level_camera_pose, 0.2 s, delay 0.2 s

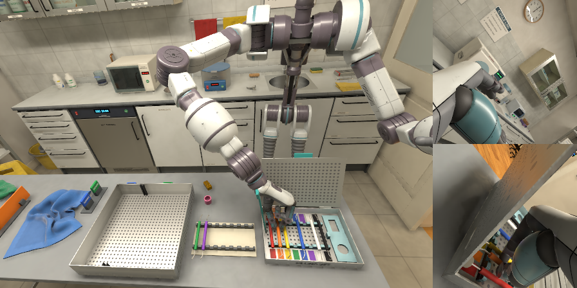R 157 662 407, -5 93 -37, 98 -2 -19, 0, tips 21 46 153, 24 70 155, 9 55 79. L 429 293 293, -100 -1 -1, -1 12 99, 119, tips 21 14 152, 30 -130 154, 6 -130 154. Base. Camera 703, -5 60 80, 100 8 0
R539665352495593463598498481000t500500500i500500500m500500500 L607573323400499499499512599119t500500500i500500500m500500500 B500500500

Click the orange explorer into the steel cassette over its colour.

R539666352495593463598498480000t500498500i500501500m500499501
